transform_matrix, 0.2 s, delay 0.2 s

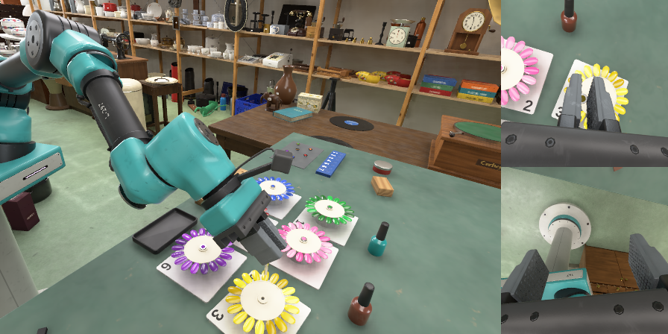R 498 -296 223, 0 0 -100, 0 -100 0, 94. L 888 -190 108, 73 -19 -66, -25 -97 0, 11. Camera 890 -495 401, -12 88 -47, 98 17 7
right matrix: 1.000 0.000 0.000 0.498 0.000 -1.000 -0.001 -0.296 0.000 0.001 -1.000 0.223; gripper: 0.094
left matrix: 0.639 -0.254 0.726 0.888 -0.170 -0.967 -0.189 -0.190 0.750 -0.003 -0.661 0.108; gripper: 0.011

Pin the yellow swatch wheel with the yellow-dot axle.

left matrix: 0.632 -0.285 0.721 0.889 -0.191 -0.959 -0.211 -0.221 0.751 -0.004 -0.660 0.101; gripper: 0.000
